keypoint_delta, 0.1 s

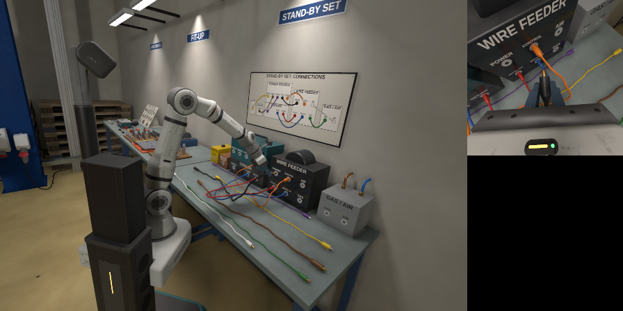R 216 426 1039, 59 80 8, 16 -2 -99, 20. Base. Camera 616, 2 31 95, 100 -7 0

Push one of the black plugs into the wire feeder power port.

R508507511487505500487506541 B500500500
